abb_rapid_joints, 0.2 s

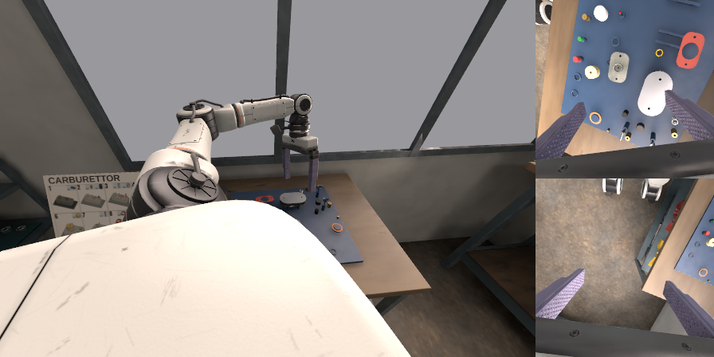R joints 132 5 -104 69 132 -97 61, 441 5 424, 0 0 -100, 0 100 0, 128. L joints 54 86 -52 84 102 -94 8, 379 521 178, -3 -25 -97, -18 95 -24, 128. Torso joints 387. Base. Head 70 38. Camera 100 81 589, 27 74 -62, 94 -34 0
T_ROB_R: MoveAbsJ [131.8,4.9,-104.3,69.1,132.1,-96.6,61.3], vmax, fine, tool0;
T_ROB_R: g_MoveTo 128.0;
T_ROB_L: MoveAbsJ [54.1,85.8,-51.9,83.7,101.6,-94.4,8.2], vmax, fine, tool0;
T_ROB_L: g_MoveTo 128.0;
Set_torso [387.2];
Set_base [0.0,0.0,0.0];
Set_head [69.9,37.9];

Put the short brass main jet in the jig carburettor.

T_ROB_R: MoveAbsJ [132.0,4.8,-104.6,68.6,132.4,-96.8,60.9], vmax, fine, tool0;
T_ROB_L: MoveAbsJ [72.6,79.5,-70.5,83.9,97.6,-93.4,6.5], vmax, fine, tool0;
Set_torso [384.0];
Set_base [0.0,-0.1,0.0];
Set_head [69.8,38.0];
